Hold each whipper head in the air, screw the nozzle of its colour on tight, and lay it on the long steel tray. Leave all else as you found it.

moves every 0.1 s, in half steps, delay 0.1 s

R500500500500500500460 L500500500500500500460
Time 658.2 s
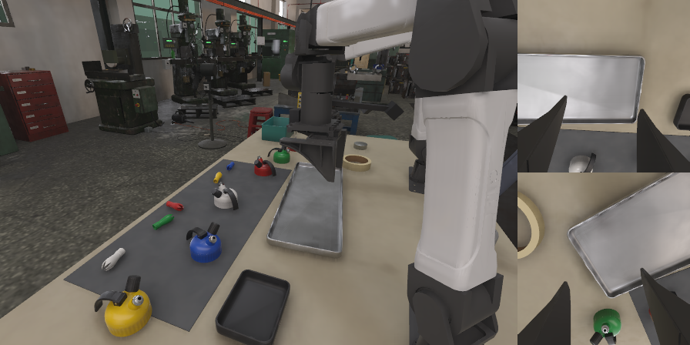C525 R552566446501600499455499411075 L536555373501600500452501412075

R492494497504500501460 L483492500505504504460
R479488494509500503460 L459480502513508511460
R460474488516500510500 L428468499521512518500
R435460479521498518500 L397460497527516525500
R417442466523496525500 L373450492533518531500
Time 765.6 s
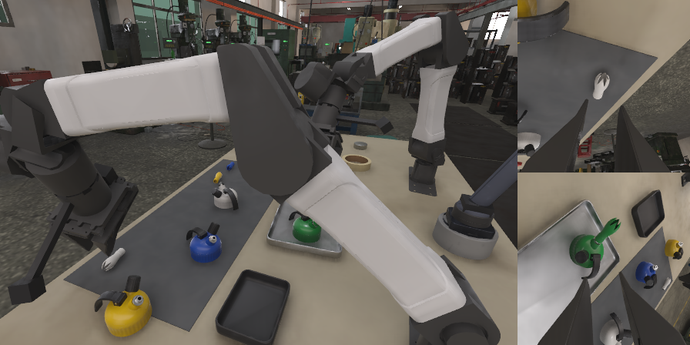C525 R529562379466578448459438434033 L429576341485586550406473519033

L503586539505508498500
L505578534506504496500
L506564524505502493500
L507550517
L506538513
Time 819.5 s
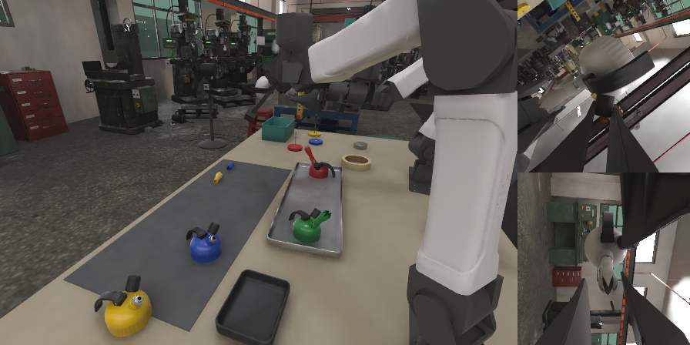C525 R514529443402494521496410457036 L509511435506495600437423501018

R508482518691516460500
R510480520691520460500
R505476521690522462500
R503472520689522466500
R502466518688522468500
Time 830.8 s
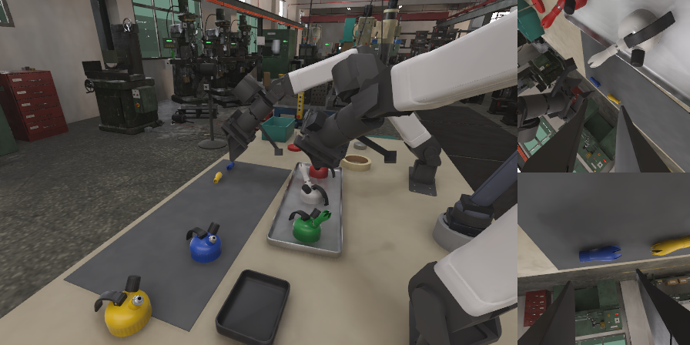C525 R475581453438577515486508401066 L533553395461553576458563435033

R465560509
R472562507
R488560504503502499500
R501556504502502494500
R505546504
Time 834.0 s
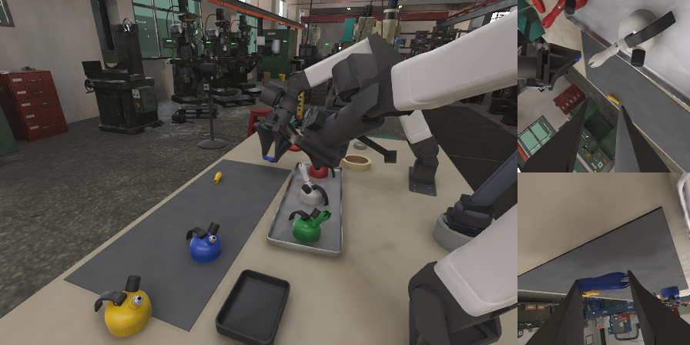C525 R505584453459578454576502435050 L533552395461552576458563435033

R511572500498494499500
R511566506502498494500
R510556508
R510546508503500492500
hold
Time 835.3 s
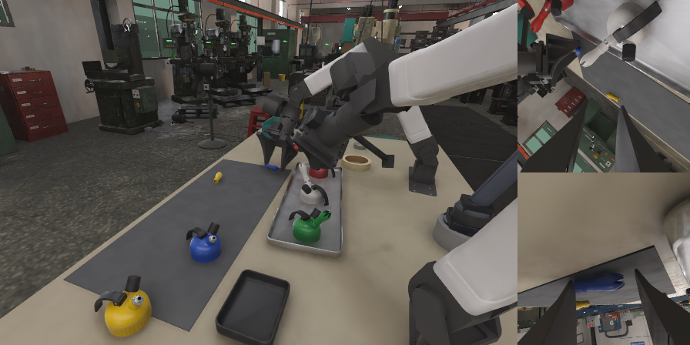C525 R508590451461577450579499439064 L530555394459557571451552430033

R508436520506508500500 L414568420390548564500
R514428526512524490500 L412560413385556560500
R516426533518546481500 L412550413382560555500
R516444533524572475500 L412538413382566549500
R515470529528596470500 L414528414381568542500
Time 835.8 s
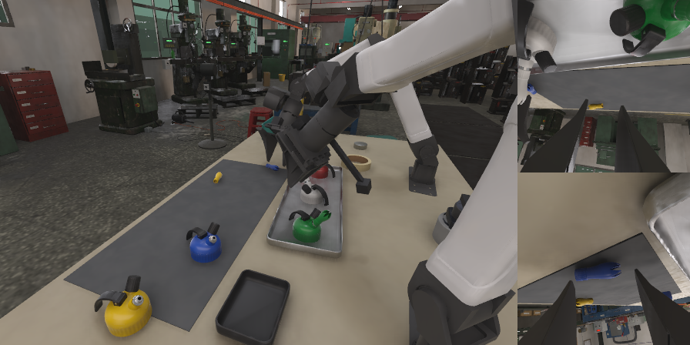C525 R510585453462581455574498433064 L517565385452575546425493434033

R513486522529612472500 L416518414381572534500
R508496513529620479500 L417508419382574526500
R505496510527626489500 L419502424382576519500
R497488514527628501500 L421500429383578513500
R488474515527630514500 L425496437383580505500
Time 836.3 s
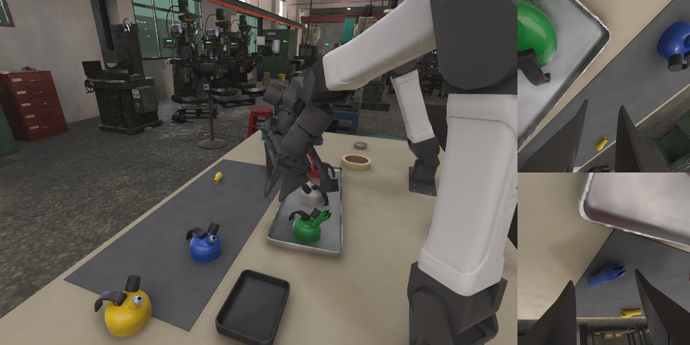C525 R513586454462592488529500404064 L504569375450585516414453481033

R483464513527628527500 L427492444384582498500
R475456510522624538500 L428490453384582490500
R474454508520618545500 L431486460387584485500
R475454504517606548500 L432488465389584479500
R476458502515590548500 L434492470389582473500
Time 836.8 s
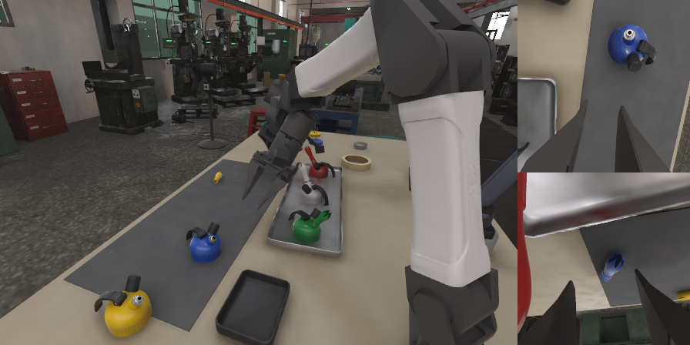C525 R511583454459587526467512406064 L493570369452586486419462544033

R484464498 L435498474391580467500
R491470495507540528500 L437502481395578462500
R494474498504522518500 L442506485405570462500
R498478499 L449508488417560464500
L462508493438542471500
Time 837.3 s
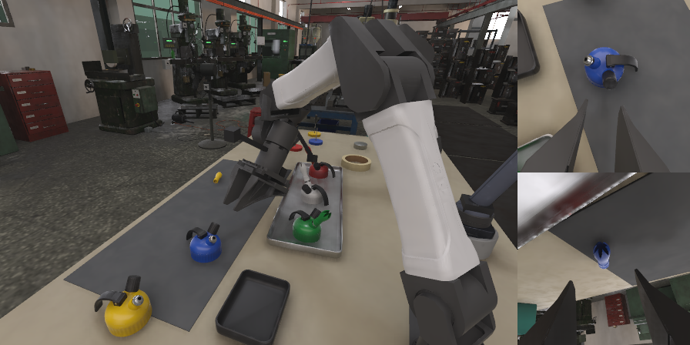C525 R509581453457580543440510421064 L484572366455580460442508581033

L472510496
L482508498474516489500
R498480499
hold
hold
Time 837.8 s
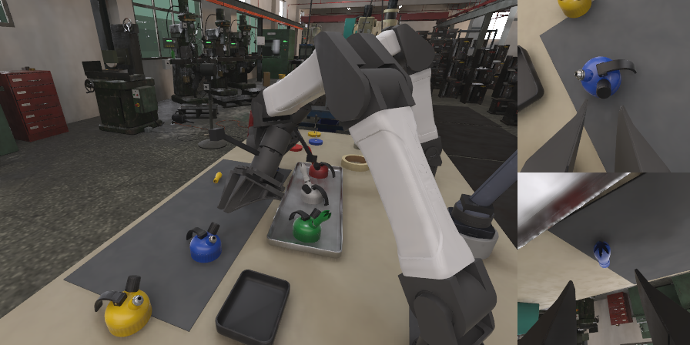C525 R509581453457579543439510421064 L481573366457576452455529585033

R487496500501508509468 L483508494495504502500
R478512501503514510500 L477518492496504505500
R471528502503518510500 L471538481494504506500
R471544504504518506500 L468556471490504505500
R482564504503514499500 L469562468
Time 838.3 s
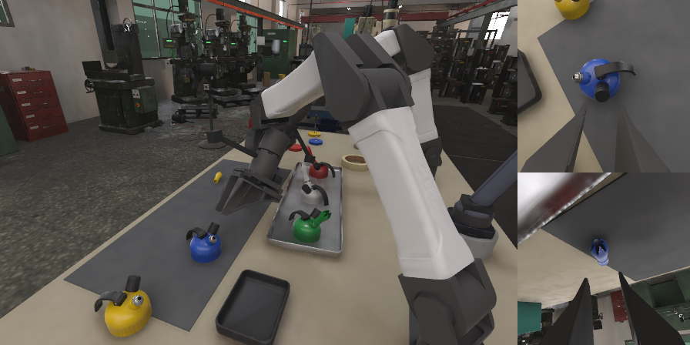C525 R508581453457578545436509424032 L479575365456575451456529585033

R495568502502508494500 L473556469490504503500
R497550501 L480546478491504501500
R497532501503504499500 L487534483
hold
L492516493493502502500
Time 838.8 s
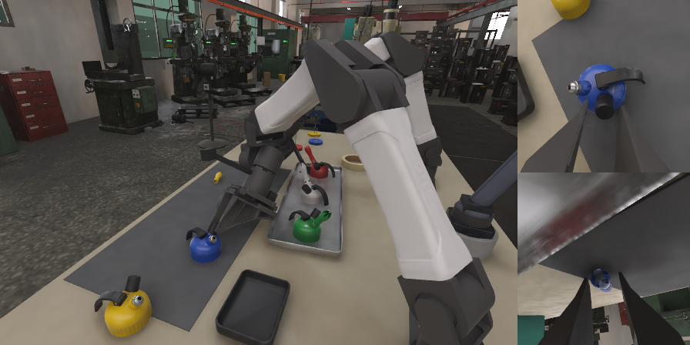C525 R507589454460579547434510426032 L477581361456574449456531584033

hold
hold
R504522499501502498468 L492512493494502500467
hold
hold
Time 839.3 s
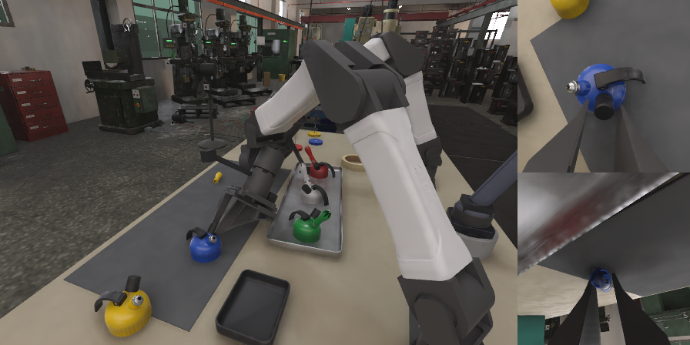C525 R507589454461579547433511426016 L477582360455574449456531584021

R504522499
L494512494
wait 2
R503488499500500500500 L495480496497500501500
R499454497499500502500 L496450499503498503500
R497426486492500505500 L502434507516488504500
R492398474483498511500 L507422522534478506500
R484362462472498524500 L506414553564462512500
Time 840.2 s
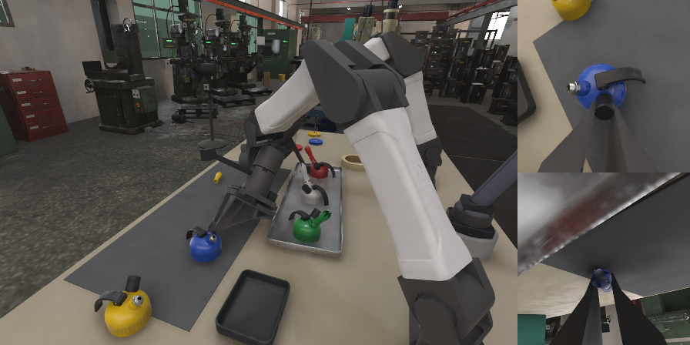C525 R508588454462580547433512426016 L477580361456574449456532584018

R478334454463496538500 L505410580589450517500
R481314442456494546500 L502410605608440518500
R487306431452490551500 L499410621620436516500
R497306425450488550500 L502406630624436509500
R510312425451486548500 L505396638626438503500
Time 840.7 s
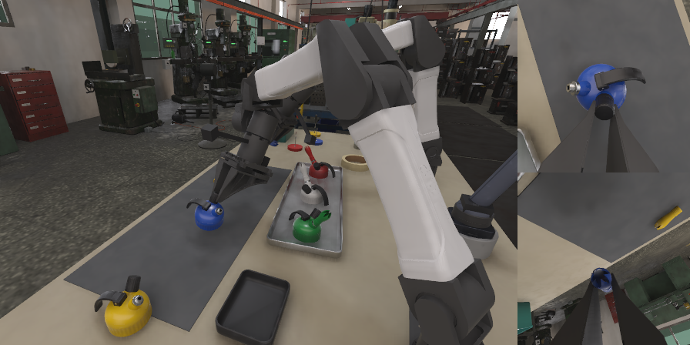C525 R505560445442576529438481424016 L475567377459589481432485572018

R523318423452484544500 L510378642629442496500
R535324427455482541500 L514358645633446491500
R537334439461482537500 L517344653639452486500
R533350457469484533500 L523336659643460481500
R511392481479486522500 L526338669643466475500
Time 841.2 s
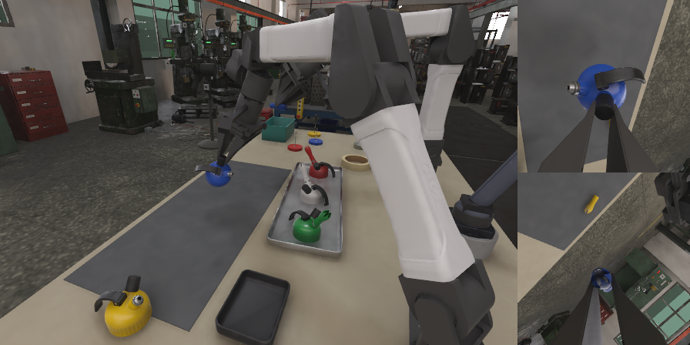C525 R508535435424565509451454426016 L477553397461589524417455533018

R489438502489490513500 L528340676642476471500
R477476515495494502500 L532336682643486464500
R474502518 L538326677642496460500
L551310659639508457500
L565298632633518455500
